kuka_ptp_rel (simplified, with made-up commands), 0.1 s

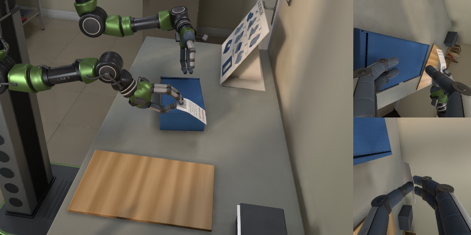R joints -7 -14 118 0 -64 -1, 571 -162 154, 98 12 -18, 18 3 98, 0, tips 0 -5 145, 12 8 146, -12 8 147. L joints 7 9 93 82 -79 104, 587 76 156, 23 -67 -71, 23 -67 71, 50, tips 0 34 145, 12 -33 146, -12 -33 146. Torso joints 708. Base. Camera 642 -1070 757, -6 81 -59, 99 13 7

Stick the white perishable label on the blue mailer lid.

R: PTP_REL {A1 -4.05, A2 0.07, A3 -0.05, A4 -2.81, A5 -0.42, A6 3.98}
L: GRIP(49.2)
